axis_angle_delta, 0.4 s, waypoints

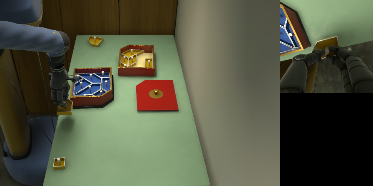R 225 -502 931, 0 0 -100, -47 -88 -1, 4, tips 0 -14 176, 15 15 178, -15 9 177. Base. Camera 290 -1763 1955, 19 76 -62, 97 -23 2

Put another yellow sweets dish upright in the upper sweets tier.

position: 0.1 0.0 0.6; rotation: -0.29 0.95 0.11 0.3; gripper: 0.0; thumb: 0.0 0.2 -0.1; index: 0.0 -0.3 -0.1; middle: 0.0 0.1 0.0
base: 0.0 0.0 0.0
